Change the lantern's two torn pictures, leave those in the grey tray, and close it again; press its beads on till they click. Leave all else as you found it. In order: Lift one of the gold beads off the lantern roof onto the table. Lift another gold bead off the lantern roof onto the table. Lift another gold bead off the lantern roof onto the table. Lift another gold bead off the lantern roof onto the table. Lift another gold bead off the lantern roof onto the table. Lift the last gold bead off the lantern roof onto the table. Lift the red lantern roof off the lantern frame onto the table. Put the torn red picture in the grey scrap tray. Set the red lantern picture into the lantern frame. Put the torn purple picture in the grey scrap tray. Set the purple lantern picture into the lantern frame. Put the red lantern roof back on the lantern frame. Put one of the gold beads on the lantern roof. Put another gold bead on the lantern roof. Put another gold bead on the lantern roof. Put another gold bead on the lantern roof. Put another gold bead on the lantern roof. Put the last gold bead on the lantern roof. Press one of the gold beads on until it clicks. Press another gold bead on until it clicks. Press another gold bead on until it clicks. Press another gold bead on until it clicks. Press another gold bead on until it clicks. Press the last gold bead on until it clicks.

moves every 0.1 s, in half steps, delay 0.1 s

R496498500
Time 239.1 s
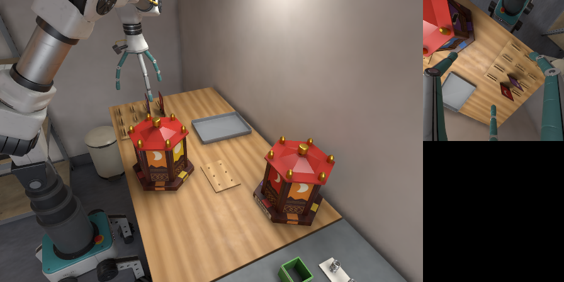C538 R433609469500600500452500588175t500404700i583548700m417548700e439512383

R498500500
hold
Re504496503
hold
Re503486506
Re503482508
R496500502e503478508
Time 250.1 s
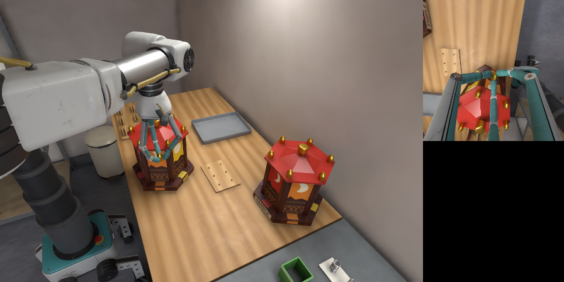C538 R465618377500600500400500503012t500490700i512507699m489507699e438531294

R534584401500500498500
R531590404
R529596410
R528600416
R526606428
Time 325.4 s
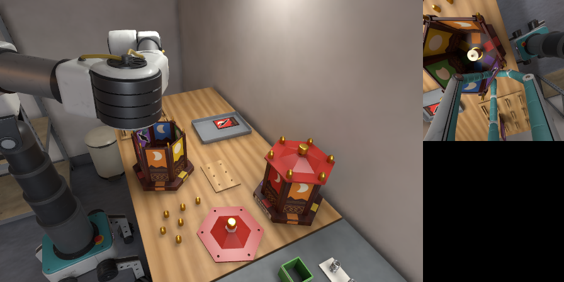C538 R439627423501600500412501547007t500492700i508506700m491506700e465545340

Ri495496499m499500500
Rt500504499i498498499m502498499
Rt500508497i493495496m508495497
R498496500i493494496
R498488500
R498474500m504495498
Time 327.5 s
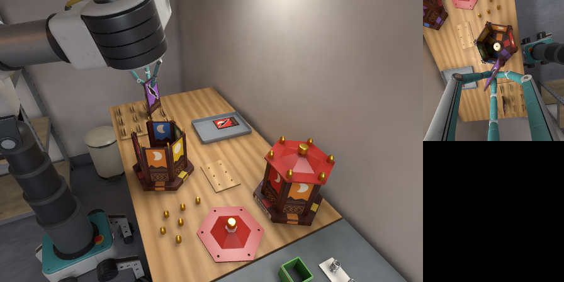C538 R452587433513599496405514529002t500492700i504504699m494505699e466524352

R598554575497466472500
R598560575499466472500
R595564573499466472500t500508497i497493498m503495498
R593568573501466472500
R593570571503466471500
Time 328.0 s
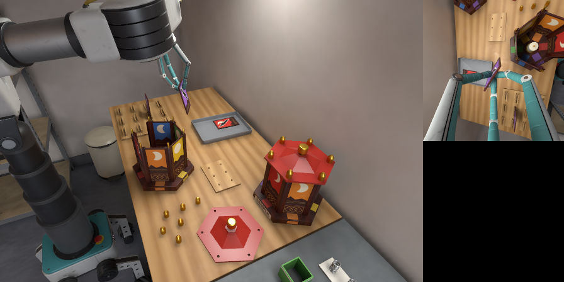C538 R477599451534594499406534502002t500492700i505504699m494504699e467528366

R591574570505468473500i494495498m506496498
R591578568505468473500e501536526
R588582564505468475500
R586586562507468475500
R580592559507468475500
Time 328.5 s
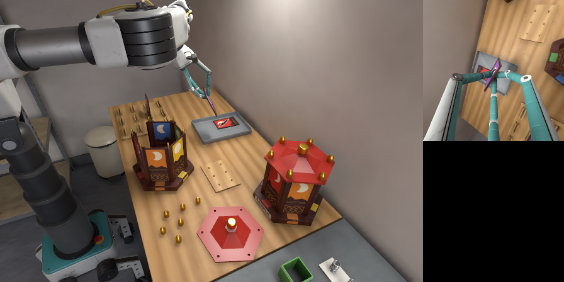C538 R498615466549586510416550482002t500492700i504505700m494505699e467536372

R571600552507470477500
R551596540506478483500
R531586526507486489500
R514556512
R503528506
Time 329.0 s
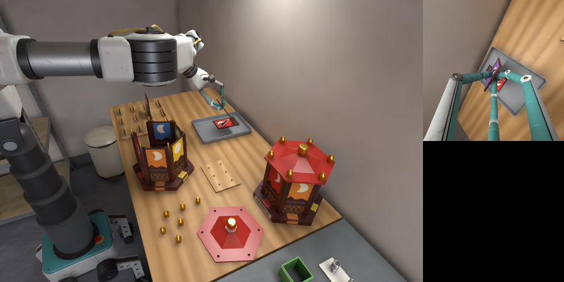C538 R511634476557579522426561471002t500492700i504505700m494505699e467547376

hold
R498500500
hold
hold
Rt500507498i495494497m505495498
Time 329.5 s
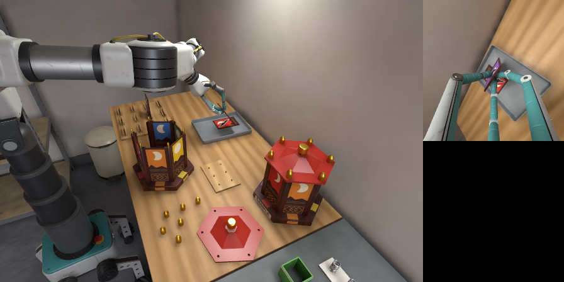C538 R511637476557578523427562471002t500492700i504505700m494505699e467548376

R496500500
R496516500
R496532500
R492546501
R488552499
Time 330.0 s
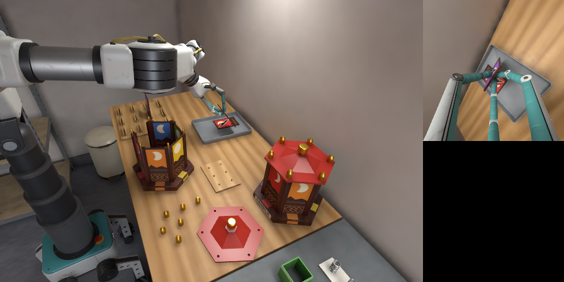C538 R511640476557579523427562471002t500492700i504504699m494505699e466550376

R479550496
R473548491
R470548487
R470548487
R473548489
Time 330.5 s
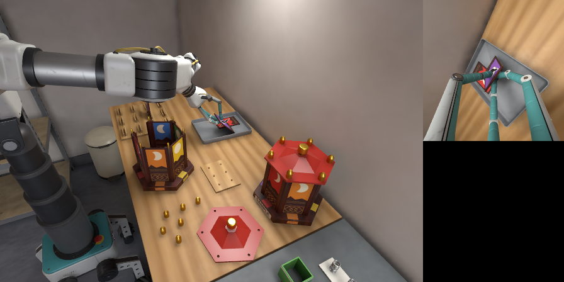C538 R507651475557578523427562471002t500492700i504505699m494505699e465557377

R479542492e496518502
R483528496
hold
hold
R496504500
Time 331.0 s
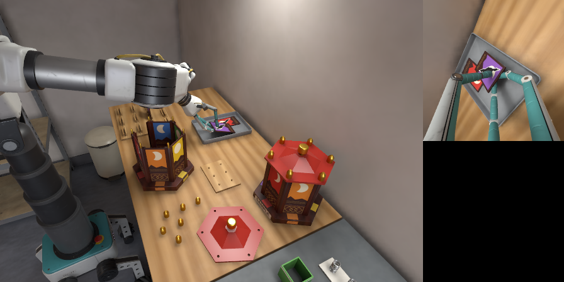C538 R504657473558578524428563471004t500491700i504507700m494505699e465559377

hold
hold
Rt500507498i497493497m504496498
R496500500t500499499i504498499m497500499
Rt500490500i512502500m489504500
Rt500488500i514504500m487505500
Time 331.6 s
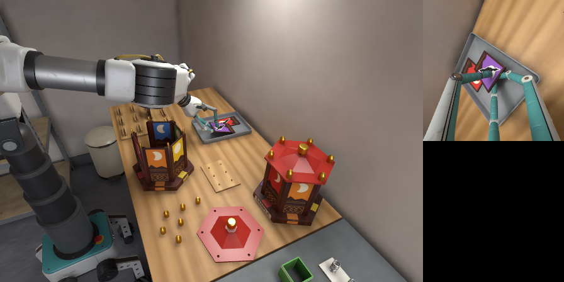C538 R504658473558578524427563471007t500489699i506507699m493506699e465559377

R496496498t500489500i514505500m488505501
R492496497t500495500i506503500m495503500
R481494494t500499500
R473494491
R469488490
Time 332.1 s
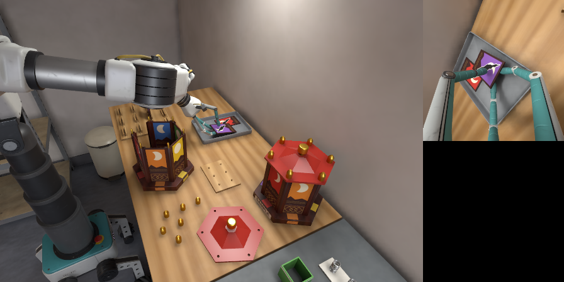C538 R503658473557578523427562471034t500477700i520512699m480511699e465559377

R469478490i499500500
R475454493498500500500
R478432501498500502500
R465414512495500509500
R445406525494500517500e504448516
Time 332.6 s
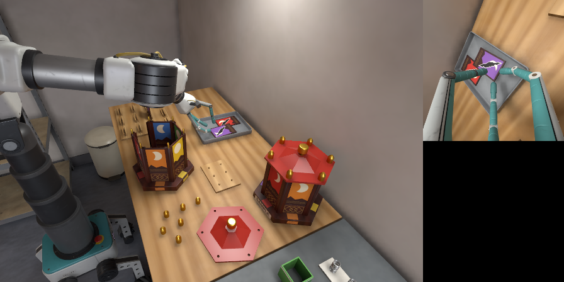C538 R497650471557579523427561471033t500477700i519512699m480512699e466554374

R422410538491500523500
R407418543489498526500
R397428549489498526500
R393436549489498526500
R391442551489500526500
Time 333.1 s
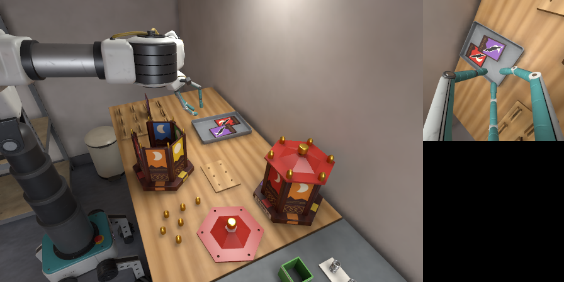C538 R479634479543588518418547467033t500477700i519512699m480512699e465545383

R389448552489500526500
R388454554489500526500
R386458554489498527500
R384464554489498527500
R384470554489498527500
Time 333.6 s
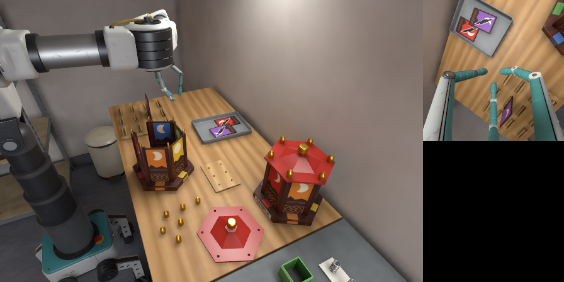C538 R457625488528595511412530464033t500477700i519512699m480512699e462544396

R382480555489500527500
R384490554489500527500
R391506551489500527500
R407524544489498526500
R435542530
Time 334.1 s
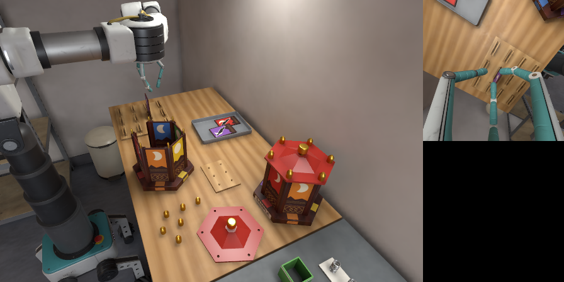C538 R430623500506600503408506462033t500477700i519512699m480512699e452548415

R462552517
R483540506
R494522501
hold
R498500500500500500500
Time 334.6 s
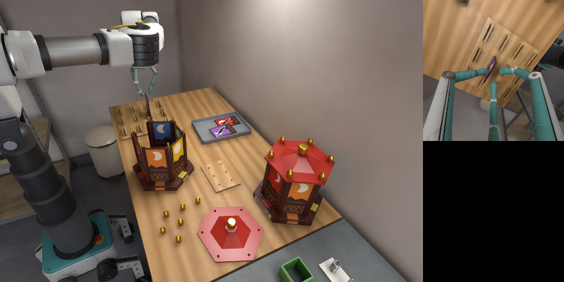C538 R423630503500600500408500461033t500477700i519512699m480512699e450552418

hold
hold
R499514508t500505500i496497500m504498500
R502528516
R502542514t500505500i496497500m504498500
R499546510t500505500i496498500m504497500
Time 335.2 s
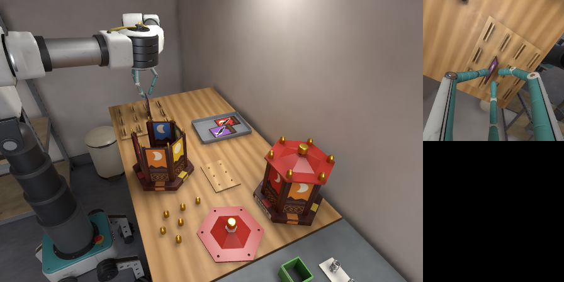C538 R424634504500600500408500461024t500482699i516509699m484510699e448555419

R498542502500500502500t500505500i496498500m504497500
R498532500t500505500i496498500
R498520500t500505500i496497500m504498500
Rt500505500i496498500m504498500
Rt500505500i496498500m504498500
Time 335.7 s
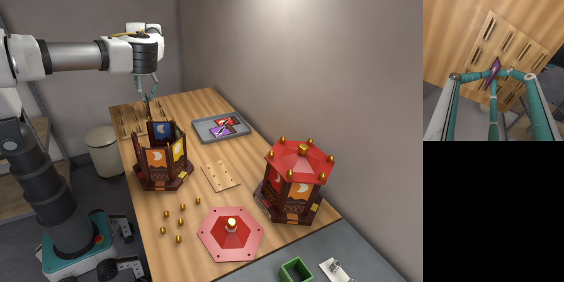C538 R424641505499600500408499461011t500490700i510506699m489506699e448558419

Rt500501500i496497500m504498500
Ri500499500m504497500
Rm504497500
Rm504497500
Rt500502499i498499499m501498499
R498488500t500508497i490494496m508494496
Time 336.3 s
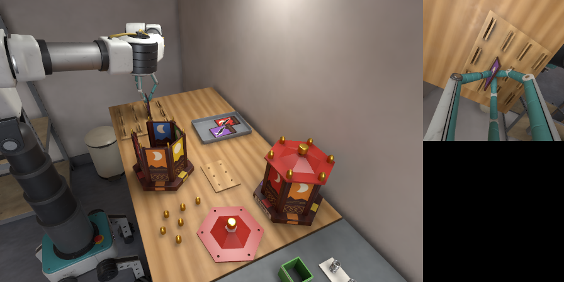C538 R424641505499600500408499461006t500490700i509505700m494504700e448558419

R498474500t500514495i483490493m515490492
R498450496500502498500t500518493i481488491m520487490
R499428488500506498500i483489492
R502410466500514500500i484489492
R507396441500524500500i482488491
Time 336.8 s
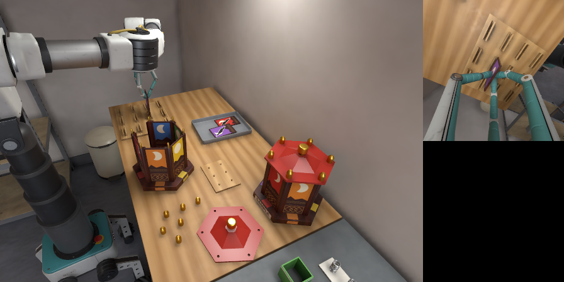C538 R424633504500600500407500463000t500492699i504504698m496504699e450553417

R512396416498530500500
R514400402498534500500
R515406391498534500500e549450405
R517412387498536500500
R518416383498536500500
